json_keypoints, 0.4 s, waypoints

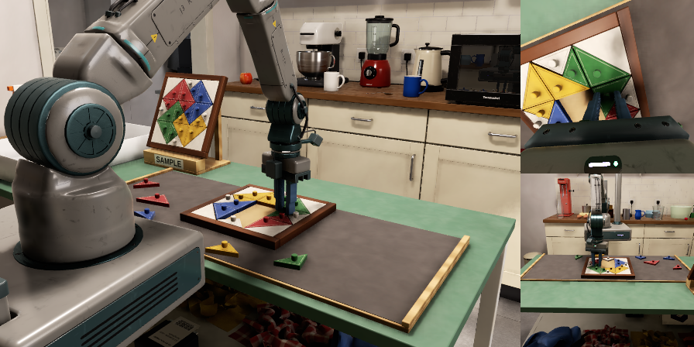R 562 -67 42, 0 0 -100, -36 -93 0, 24. Base. Camera -332 -496 423, 84 46 -29, 48 -88 0
{"arm": {"points": [562.6, -66.6, 162.1, 570.2, -46.3, 42.0, 554.3, -87.8, 42.2]}, "base": [0.0, 0.0, 0.000]}

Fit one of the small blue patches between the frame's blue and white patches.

{"arm": {"points": [557.3, -55.6, 185.4, 565.0, -35.3, 65.3, 549.1, -76.9, 65.5]}}
